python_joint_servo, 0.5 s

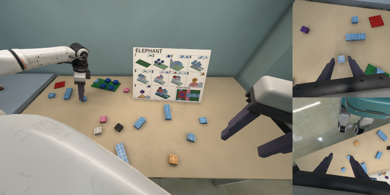R joints 107 37 -83 118 -69 99 -97, 349 -120 233, 0 0 -100, 0 100 0, 70. L joints 95 82 -107 86 -100 94 144, 340 604 50, -26 22 -94, 65 76 0, 54. Torso joints 294. Base. Head 30 47. Camera 139 40 503, 60 34 -73, 50 -87 0
right.servo_j([1.874, 0.645, -1.441, 2.056, -1.207, 1.724, -1.685])
right.gripper.move(0.070)
left.servo_j([1.656, 1.427, -1.875, 1.494, -1.747, 1.636, 2.510])
left.gripper.move(0.054)
torso.move(0.294)
base.move(0.000, 0.000, 0.000)
head.move(0.524, 0.813)

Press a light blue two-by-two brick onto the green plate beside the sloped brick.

left.servo_j([1.599, 1.412, -1.894, 1.481, -1.744, 1.560, 2.527])
left.gripper.move(0.046)
